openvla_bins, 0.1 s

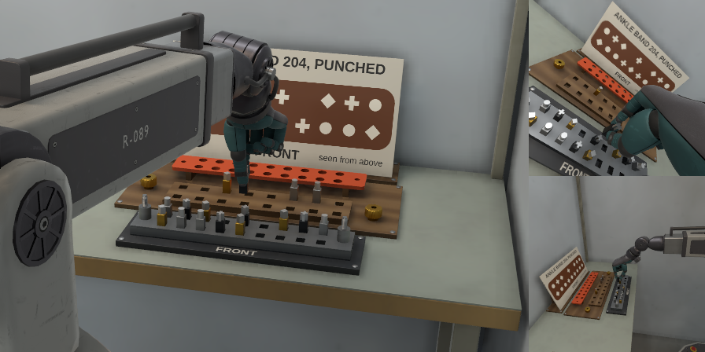R -28 -4 1250, -2 90 44, 22 -42 88, 0, tips 15 38 122, 17 60 122, 7 32 71, -8 29 64, -17 31 56. Base. Camera 604, 3 -91 -41

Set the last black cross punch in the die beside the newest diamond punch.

132 137 125 128 128 128 0 128 128 128 128 128 128 128 128 128 128 128 128 128 128 128 128 128 128
